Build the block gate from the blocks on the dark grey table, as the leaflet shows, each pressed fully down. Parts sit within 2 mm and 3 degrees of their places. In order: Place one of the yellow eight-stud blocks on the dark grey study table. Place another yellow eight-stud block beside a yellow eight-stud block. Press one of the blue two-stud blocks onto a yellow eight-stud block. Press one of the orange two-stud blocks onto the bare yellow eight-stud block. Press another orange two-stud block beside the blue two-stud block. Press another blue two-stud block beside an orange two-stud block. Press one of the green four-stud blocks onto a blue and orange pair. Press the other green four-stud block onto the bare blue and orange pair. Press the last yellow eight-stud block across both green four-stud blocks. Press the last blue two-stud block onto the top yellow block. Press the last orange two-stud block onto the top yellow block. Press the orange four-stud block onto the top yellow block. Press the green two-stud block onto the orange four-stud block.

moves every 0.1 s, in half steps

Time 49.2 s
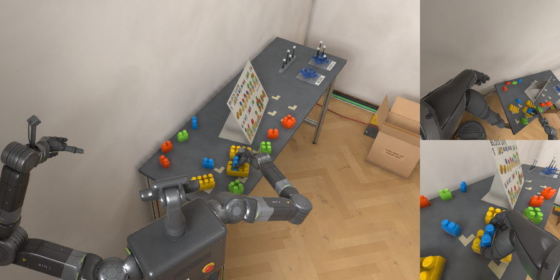C546 R534868561445583511518499598050t515513624i521578626m504579625r488572622l472574609e586821459 L386728460568558545569470434096t515512623i521394624m504394625r487393622l472396602e346761390

hold
Rm501493499r500497499
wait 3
Rt500511499i500493499m500496500r500499500
R498498499t499500500i499500500m499500500r500501500
R498496499t500499500i500501500m500501500l500501500
Rt500499500i500502500m500502500r500502500l500502500
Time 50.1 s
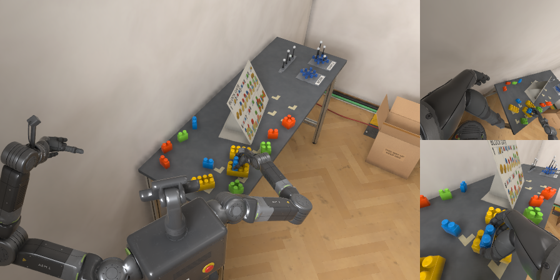C546 R534868561445583510518500598054t515511625i520580626m504580626r488572621l472574609e586821459 L386728460568558545569470434096t515512623i521394624m504394625r487393622l472396602e346761390

Rt500499500i500502500m501502500r500503500l500503500
R498498499t500498500i500503500m500503500r500503500l500504500
Rt500492500i500507500m500508500r500513500l500513500
Rt500488500i500512500m500513500r500518501l500516499
Ri500511500r500518500l501513498
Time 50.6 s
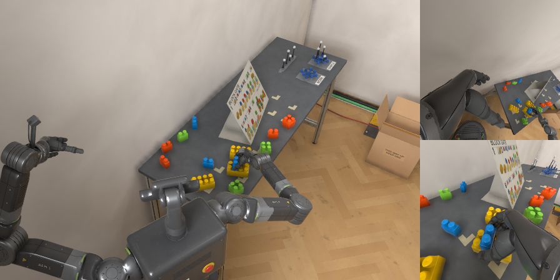C546 R534868561445583511518499598074t515502625i521590626m504591626r488588622l472590609e586821459 L386728460568558545569470434096t515512623i521394624m504394625r487393622l472396602e346761390

Rl501506498
R498492499t500499500l500504498
R498466499
R493440502500502500500
R468436510500506500500
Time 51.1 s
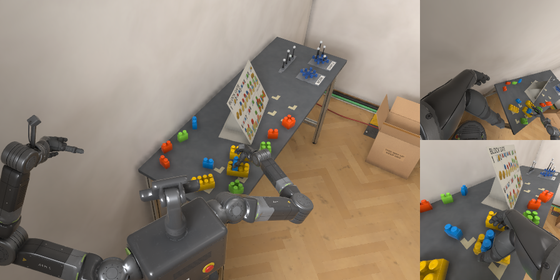C546 R533860561445582511519499598080t515499625i521594626m504595626r488595621l473592608e587820459 L386728460568558545569470434096t515512623i521394624m504394625r487393622l472396602e346761390

R440446523500510500500e492482545
R412468534499514502500
R400488539499518502500
R400496539499520502500
R410500535499520502500e444522568
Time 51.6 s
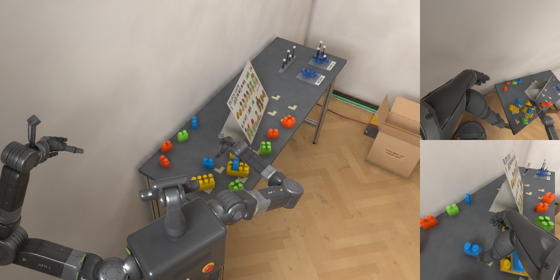C546 R511855571446582519533500594080t515499625i521594626m504595626r488595621l473592608e580818476 L386728460568558545569470434096t515512623i521394624m504394625r487393622l472396602e346761390

R409502537501524502500
R403502538501526502500
R391500537501528502500
R387502536502528501500
R389502536504528501500
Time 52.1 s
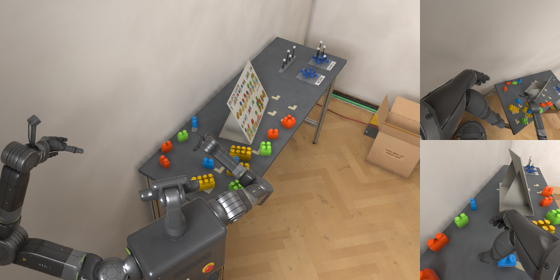C546 R485856583451581532555500583080t515499625i521594626m504595626r488595621l473592608e553835491 L386728460568558545569470434096t515512623i521394624m504394625r487393622l472396602e346761390

R389500534503528503500
R390502532501526502500
R392504533501526502500e365496530
R393506535502524501500
R397508536502522501500
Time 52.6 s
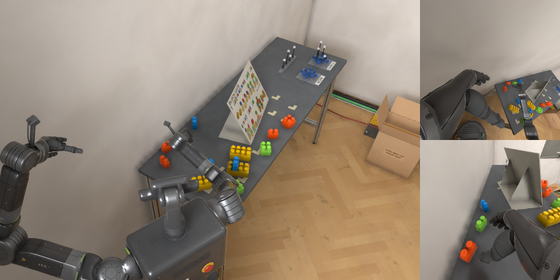C546 R457857594459580544573500569080t515499625i521594626m504595626r488595621l473592608e517837501 L385728460568558545569470434096t515512623i521394624m504394625r487393622l472396602e346761390

R406518533501518502500
R420526528501514502500
R450532517502510501500
R480530505
R502524499
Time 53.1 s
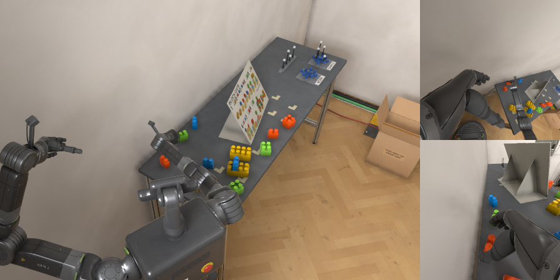C546 R442864600463579549579500561080t515499625i521594626m504595626r488595621l473592608e493830502 L385729460568558545569470434096t515512623i521394624m504394625r487393622l472396602e346761390

hold
hold
R502500501
hold
hold
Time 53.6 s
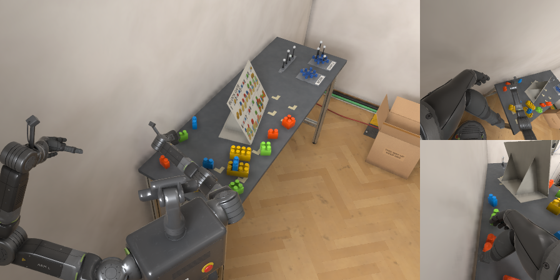C546 R442865600462579549579500561080t515499625i521594626m504595626r488595621l473592608e493830502 L385728460568558545569470434096t515512623i521394624m504394625r487393622l472396602e346761390

hold
hold
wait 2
R505498497
R507498498
hold
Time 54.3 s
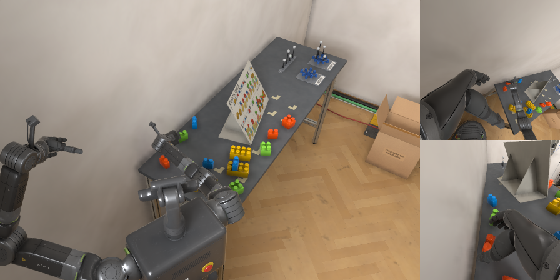C546 R443865600462579549579500561080t515499625i521594626m504595626r488595621l473592608e494830502 L385728460568558545569470434096t515512623i521394624m504394625r487393622l472396602e346761390

hold
hold
R502522499t500504500i500496500m500496500r500495500l499494501
R504546499t500509500i500491500m500490500r500489500l499488501
R505558497t500510500i500489500m500489500r500488500l499488501
R504552499t500510500i501490500m500488500r500488500
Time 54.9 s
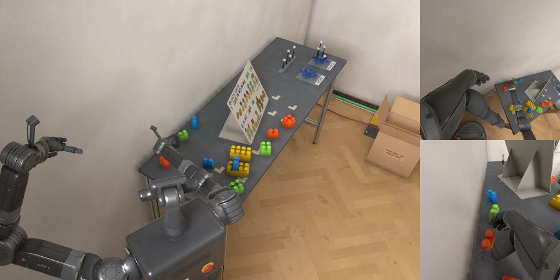C546 R443873600462579548579500562064t515507625i520586626m504586626r488585621l473580610e493831501 L385728460568558545569470434096t515512623i521394624m504394625r487393622l472396602e346761390

R502536499t500510500i501490500m500493500r500495500l500500499
R501516498i500496500m500495500r500495500l500500499
Rt500498500i500500499m500499500r500496500l500499500
Rt501515498i499492499m500494499r500496500l500498500
Rt502533492i499482497m500490497l500498500
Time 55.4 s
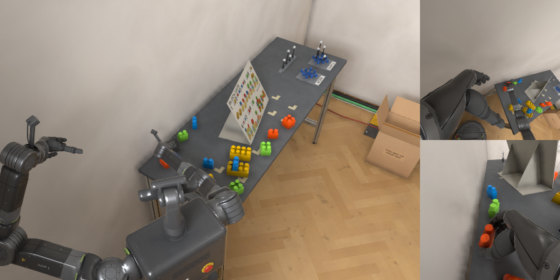C546 R443878600462579549579500561052t515512625i521580625m504580626r488576621l472578609e491831500 L385728459568558545569470434096t515512623i521394624m504394625r487393622l472396602e346761390

Rt504546485i499476495m500486496
Rt503541487m500487496
Rt503539488i500475495m500484496r500496500l500496500
R504496499t502532492i500479497m500486497
R504482499t501525495i500483498m500489498
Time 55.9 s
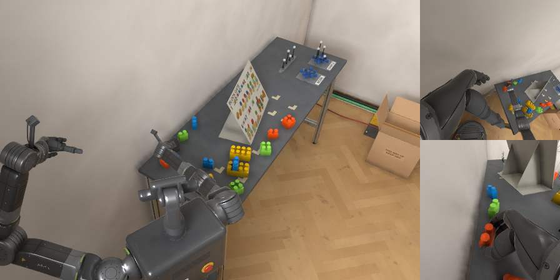C546 R443878600462579548579500561049t515515625i521580626m504580625r488572621l472573609e491832500 L385728460568558545569470434096t515512623i521394624m504394625r487393622l472396602e346761390

R508464500499498502500t500518497i499487499m500491499
R534450499499492502500t500513498i500489499m500492499e558516507
R566446493500486500500t500509499i500492499m500493499e597526508
R594450490500480500500t500509499i500493499m500494499
R606458491500478500500t500512499i500492499m500493499
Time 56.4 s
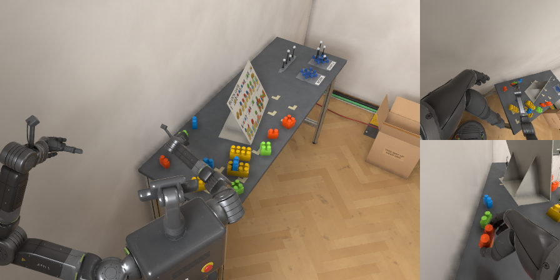C546 R457866598457579544572500570051t514513625i521578626m504579626r488572621l473573609e510836501 L385728460568558545569470434096t515512623i521394624m504394625r487393622l472396602e346761389

R612464491502474501500t501519497i500490498m500493498
R612468491502472501500t501522496i500489498m500492498
R612472491500470500500t502523496i499488498e634480487
R610476491500470500500e630464486
R612478491500470500500m500491498
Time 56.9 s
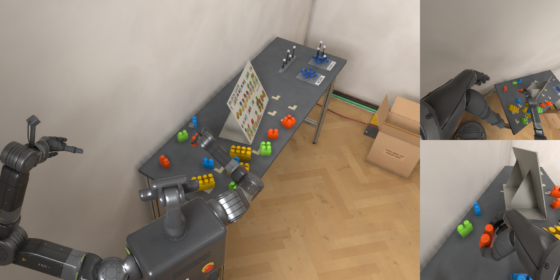C546 R486859595448579532552499585050t515513624i521578625m504579626r488572621l473573609e544834496 L386728460568558545569470434096t515512623i521394624m504394625r487393622l472396602e346761390

R612480491500472500500
R612480493499474502500
R614484494499476502500
R614486494500476500500t501521496
R612490491500478500500
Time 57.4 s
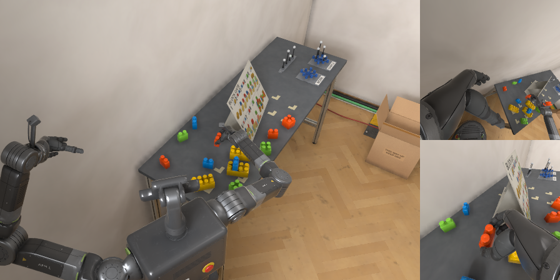C546 R513856592442579521533500594050t515513624i521578625m504579626r488572621l473573609e570818489 L386728460568558545569470434096t515512623i521394624m504394625r487393622l472396602e346761390

R611494489500480500500
R607500488500480500500
R592508490500484500500
R572520493500486500500
R539530494
